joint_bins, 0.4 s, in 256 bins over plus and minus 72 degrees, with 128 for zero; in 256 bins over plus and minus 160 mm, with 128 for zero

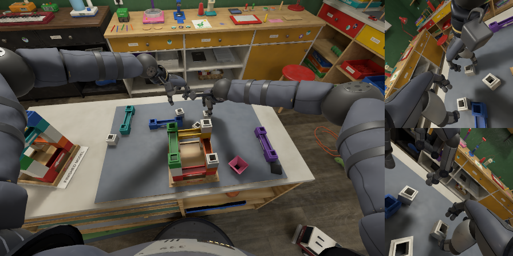R joints 85 19 -108 78 54 -48 65, 647 -32 70, 0 0 -100, 97 24 0, 51, tips 15 13 124, 24 80 125, 6 80 126, -10 40 66, -21 39 59. L joints 97 32 -116 82 97 -32 0, 634 100 135, 3 3 -100, -67 74 0, 51, tips 15 -13 124, 23 -80 125, 7 -80 125, -10 -40 66, -22 -39 59. Torso joints 627. Base. Head 4 53. Camera 124 5 611, 60 4 -80, 7 -100 0

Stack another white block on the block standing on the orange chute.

128 128 128 129 128 128 128 137 128 128 128 128 128 128 128 128 128 128 128 128 128 128 128 101 122 156 99 153 108 60 136 128 128 128 128 128 128 128 128 128 128 128 128 128 128 128 127 128 128 128 128 128
